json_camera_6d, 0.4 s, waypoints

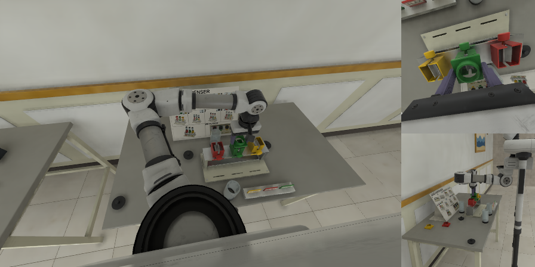R 181 33 623, 0 61 79, -99 12 -9, 59. Base. Head -8 52. Camera 707, 0 -61 -79
{"arm": {"position": [0.181, 0.033, 0.623], "rotation": [0.145, 0.781, -0.608, -0.989, 0.116, -0.087], "gripper": 0.059}, "base": [0.000, 0.000, 0.000], "head": [-0.147, 0.911]}

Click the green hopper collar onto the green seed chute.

{"arm": {"position": [0.181, 0.036, 0.629], "rotation": [0.144, 0.783, -0.606, -0.990, 0.118, -0.082], "gripper": 0.050}, "base": [0.000, 0.000, 0.000], "head": [-0.147, 0.911]}
